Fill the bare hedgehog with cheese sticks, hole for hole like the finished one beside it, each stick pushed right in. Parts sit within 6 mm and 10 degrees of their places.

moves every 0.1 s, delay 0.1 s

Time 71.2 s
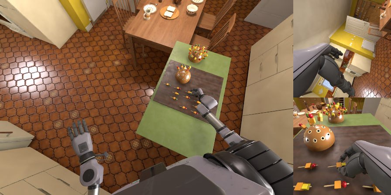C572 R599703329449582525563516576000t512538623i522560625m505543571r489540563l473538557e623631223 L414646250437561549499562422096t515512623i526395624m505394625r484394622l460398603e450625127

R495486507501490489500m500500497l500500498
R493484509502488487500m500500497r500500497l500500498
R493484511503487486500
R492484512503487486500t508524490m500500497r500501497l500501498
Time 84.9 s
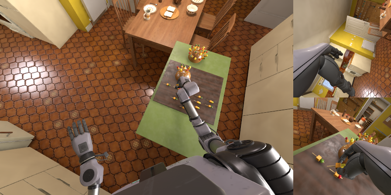C572 R569686342496600506513494599003t515534624i521558625m505545562r488542556l472540551e588650237 L414646249437560549499562422096t515512623i526395624m505394625r484394622l460398603e450625127

R496491512500487487500
R496493511500487487500
R497493511500487487500
R497494511500487486500
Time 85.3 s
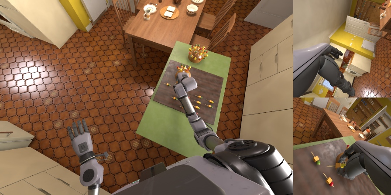C572 R569683347515599508492493599003t515534624i521558625m505545562r488542556l472540551e583650242 L414646250437560549499562422096t515512623i526395624m505394625r484394622l460398603e450625127

R497495511500487486500
R496496511500487487500
R497497510500487487500
R497498510500488487500
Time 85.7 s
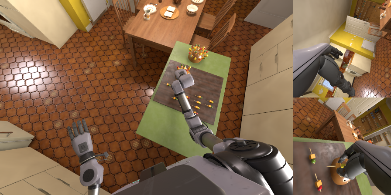C572 R568681352533594512471498596003t515534624i521558625m505545562r488542556l472540551e577651247 L414646249437560549499562422096t515512623i526395624m505394625r484394622l460398603e450625127

R497499510500488487500
R497500510500487487500
R497500510500487487500
R497501510500487487500
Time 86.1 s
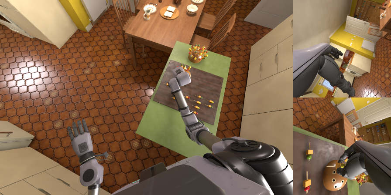C572 R567680357548586520454505588003t515534624i521558625m505545562r488542556l472540551e572650250 L414646249437560549499562422096t515512623i526395624m505394625r484394622l460398603e450625127

R497503510499487487500
R498503510500487488500
R498504510500487488500
R498505510500487487500t502513496i499487495
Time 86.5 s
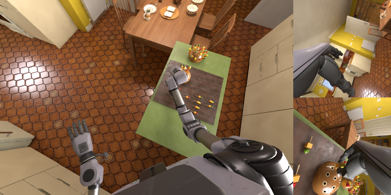C572 R567681361558575530439516578003t515534624i521558625m505545562r488542556l472540551e569650252 L414646250437560549499562422096t515512623i526395624m505394625r484394622l460398603e450625127

R497505510500487487500t502511497i499489496
R497506509500487487500
R498506510500487487500
R498507510500487487500
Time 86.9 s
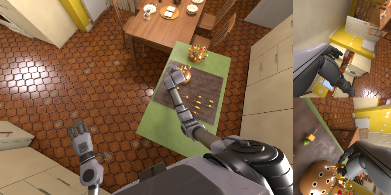C572 R566683366565563542430530565003t514534624i521558625m505545562r488542556l472540551e566649254 L414646249437560549499562422096t515512623i526395624m505394625r484394622l460398603e450625127

R498507510500487487500
R498508510500487486500
R498509511500486486500
R498508511500487487500
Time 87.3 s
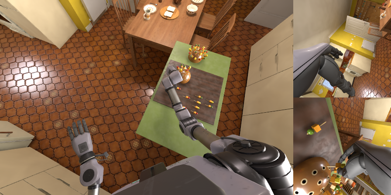C572 R565685371567549555426545550003t514534624i521558625m505545562r488542556l472540551e564649257 L414646249437560549499562422096t515512623i526395624m505394625r484394622l460398603e450625127

R500508510500487488500t503513496i499487495
R501506508500489489500t503511497i499488496r500501500
R501503504500494493500
hold
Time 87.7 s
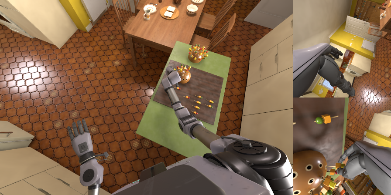C572 R565688376564538567428558537003t515534624i521558626m505545562r488543556l472540551e563648258 L414646249437561549499562422096t515512623i526395624m505394625r484394622l460398603e450625127

hold
hold
R500502501499499499500
R501504502
R504504501
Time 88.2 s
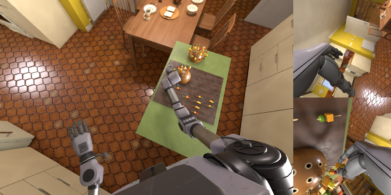C572 R565688376564537567428559536003t515533624i521558626m505545562r488543556l472540551e563648259 L414646249437560549499562422096t515512623i526395624m505394625r484394622l460398603e450625127

R506505499
R505504498
hold
Rt504514495i499486494
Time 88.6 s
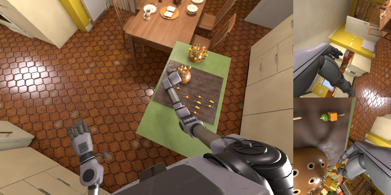C572 R566690376564537568428559536003t514534624i521558626m505545562r488543556l472540551e564648259 L414646250437560549499562422096t515512623i526395624m505394625r484394622l460398603e450625127

Rt504517494i498483493
Rt505521492i499480490
R503502499t505523491i498477489
R505503499t506525490i498475487
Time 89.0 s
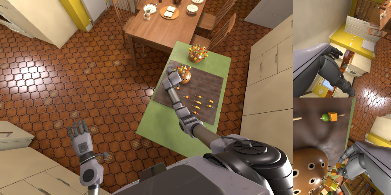C572 R566690376564537567428559536002t514535624i521558625m505545562r488543556l472540551e564648259 L414646250437560549499562422096t515512623i526395624m505394625r484394622l460398603e450625127

R507504498
R509506497
R511507496
R512508495
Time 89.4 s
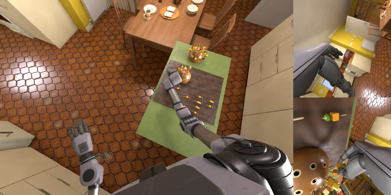C572 R568691376564537568427559536000t512536623i521558625m505545562r488543556l472540551e566648258 L414646250437560549499562422096t515512623i526395624m505394625r484394622l460398603e450625127

R510506496
hold
hold
R504503499t505512496i499487495
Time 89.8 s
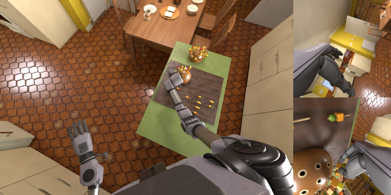C572 R569692375563537568427559536000t512536623i521558625m505545562r488543556l472540551e567648257 L414646250437560549499562422096t515512623i526395624m505394625r484394622l460398603e450625127

R503502499t501500500i500499500
R502501500t500499500i500501500
R501500500
R499499501t501500500i500500499
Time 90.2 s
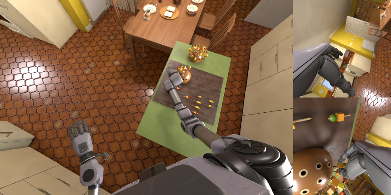C572 R569692375564537567428559536003t511534623i522560626m505545562r488543556l472540551e566648258 L414646249437560549499562422096t515512623i526395624m505394625r484394622l460398603e450625127

R498499500t501499500
R496498498t501495500i501504500m500500501
R494496496t502494500i501505500m500499505r500498504l500499504
R491495493t502495500m500498507r500499505l501497505
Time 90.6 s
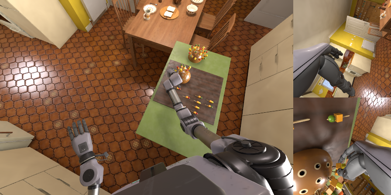C572 R568691374564537567428559536009t513530624i522563625m505544564r488543557l472540551e565648257 L414646249437560549499562422096t515512623i526395624m505394625r484394622l460398603e450625127

R490494491500501500500t502498501i500502500m500498508r500499505l501498506
R493495491500505505500m500500506r500499505l500499505
R497496491501509510500t501498500i500502500m500501504r500499504
R503498491501511512500t501498500m500501503r500498504l500500502
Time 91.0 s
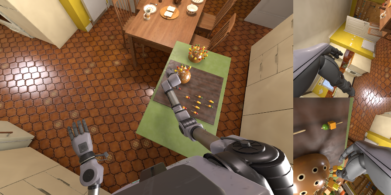C572 R565689370565542563426554541012t514527624i522566625m505543572r489541563l473538558e564650254 L414646250437560549499562422096t515512623i526395624m505394625r484394622l460398603e450625127

R506500490500512513500
R508500490499513514500
R508500490499513514500
R509501489500513513500
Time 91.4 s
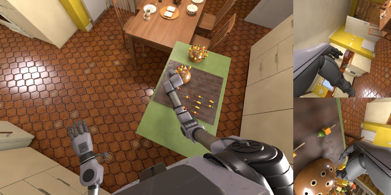C572 R568690365566556550426539555015t515526624i522567625m505544574r489540566l473538559e568650251 L414646250437561549499562422096t515512623i526395624m505394625r484394622l460398603e450625127

R509502489500513513500
R509502488499513513500
R509502488499513513500
R509502488499513513500
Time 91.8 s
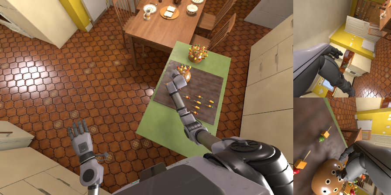C572 R572691359562569537432525569015t515526624i522567625m505544574r489540566l473538559e573651248 L414646250437561549499562422096t515512623i526395624m505394625r484394622l460398603e450625127

R509502488499512513500
R509501489499512512500
R509501489499512512500
R509501488500513513500
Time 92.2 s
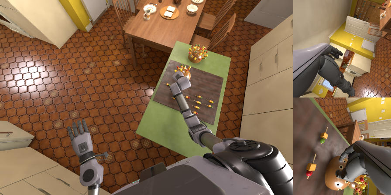C572 R575692354554581525442514581015t515526624i522567625m505544574r489540566l473538559e579650245 L414646250437561549499562422096t515512623i526395624m505394625r484394622l460398603e450625127

R509502488500513513500
R509502489499512512500
R509501489499512512500
R509502489500512513500
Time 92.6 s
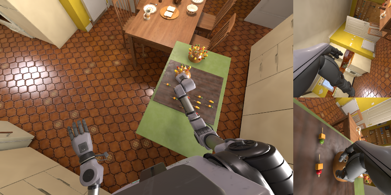C572 R579693348541590515457504590015t515526624i522567625m505544574r489540566l473538559e587649241 L414646250437561549499562422096t515512623i526395624m505394625r484394622l460398603e450625127

R509502488500513513500
R510502488499513512500
R510501489499512513500
R509501489500512513500
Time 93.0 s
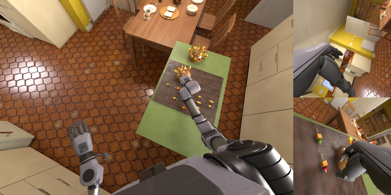C572 R582694343525597508475498597015t515526624i522567625m505544574r489540566l473538559e596647237 L414646250437561549499562422096t515512623i526395624m505394625r484394622l460398603e450625127

R509501488500512512500
R509502488500513513500
R510502488500513513500
R509502488499512513500
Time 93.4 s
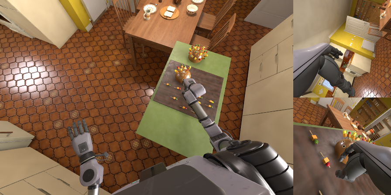C572 R585695338507600505495495600015t515526624i522567625m505544574r489540566l473538559e606643232 L414646250437561549499562422096t515512623i526395624m505394625r484394622l460398603e450625127

R509502488499512513500
R509502488500512513500
R509503487500513513500
R508502487500513513500
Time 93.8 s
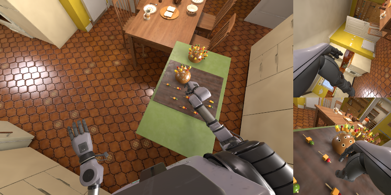C572 R589696332488599505514497599015t515526624i522567625m505544574r489540566l473538559e615637228 L414646249437561549499562422096t515512623i526395624m505394625r484394622l460398603e450625127

R508502487500512513500
R509503486499512513500
R509503486499513513500
R509502487499513513500
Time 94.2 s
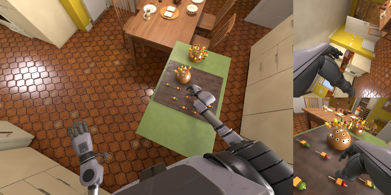C572 R592697326470595508533502594015t515526624i522567625m505544574r489540566l473538559e623631223 L414646250437561549499562422096t515512623i526395624m505394625r484394622l460398603e450625127

R509503486499513513500
R510504486499513514500
R510504486500513514500
R510503488500513513500
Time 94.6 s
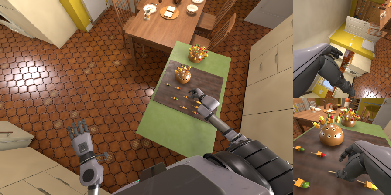C572 R595698320453587515550512586015t515526624i522567625m505544574r489540566l473538559e629624219 L414646250437561549499562422096t515512623i526395624m505394625r484394622l460398603e450625127

R507502490500511511500
R504501495500506506500
hold
hold
